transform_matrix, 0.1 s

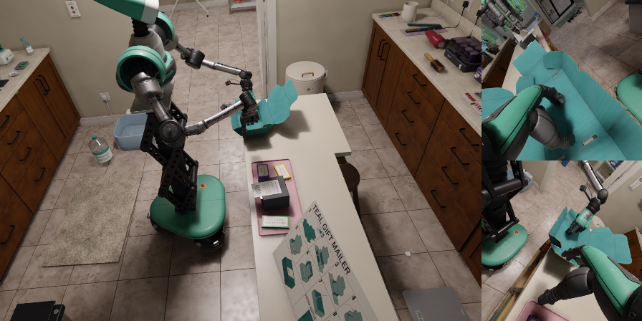R 422 -272 1048, 1 -13 -99, -1 99 -13, 93, tips 31 0 126, 24 107 124, 6 108 125, -10 40 73, -23 40 71. L 434 50 897, 1 -1 -100, -1 100 -1, 63, tips 14 -8 125, 24 -85 125, 6 -86 126, -10 -41 66, -21 -39 59. Base. Camera 409 -1493 2007, -2 73 -68, 100 -5 -8
right matrix: -1.000 -0.014 0.011 0.422 -0.015 0.991 -0.133 -0.272 -0.009 -0.133 -0.991 1.048; gripper: 0.093; thumb: 0.031 0.000 0.126; index: 0.024 0.107 0.124; middle: 0.006 0.108 0.125; ring: -0.010 0.040 0.073; little: -0.023 0.040 0.071
left matrix: -1.000 -0.012 0.006 0.434 -0.012 1.000 -0.006 0.050 -0.006 -0.006 -1.000 0.897; gripper: 0.063; thumb: 0.014 -0.008 0.125; index: 0.024 -0.085 0.125; middle: 0.006 -0.086 0.126; ring: -0.010 -0.041 0.066; little: -0.021 -0.039 0.059
base: 0.000 0.000 0.000

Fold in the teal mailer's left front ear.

right matrix: -1.000 -0.014 0.009 0.424 -0.015 0.991 -0.133 -0.272 -0.007 -0.133 -0.991 1.047; gripper: 0.096; thumb: 0.019 -0.013 0.123; index: 0.024 0.106 0.124; middle: 0.007 0.107 0.125; ring: -0.010 0.040 0.067; little: -0.021 0.039 0.061
left matrix: -1.000 -0.012 -0.010 0.431 -0.012 1.000 0.009 0.052 0.010 0.009 -1.000 0.884; gripper: 0.064; thumb: 0.018 -0.009 0.125; middle: 0.007 -0.091 0.127
